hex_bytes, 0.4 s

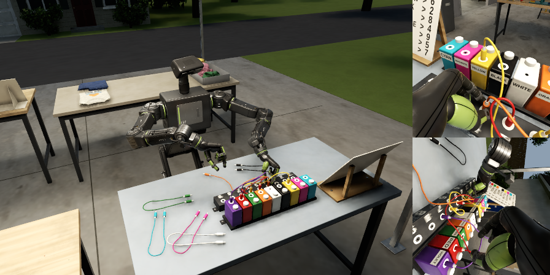R 36 720 1020, 39 72 -58, 83 0 56, 13, tips 15 27 124, 15 67 125, 6 43 74, -10 40 66, -22 39 59. L 277 870 1091, -23 78 -58, -93 0 37, 2, tips 18 -34 124, 16 -57 126, 7 -45 62, -10 -43 56, -22 -42 51. Base. Camera 935, -2 49 87, 100 4 0

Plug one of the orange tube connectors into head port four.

8018007FB800800800DE580080080080080080080080080080080080080080080081B80B7DD800800800E127D18538037EF78D7FA80180D85B80381E85080580F83D800800800
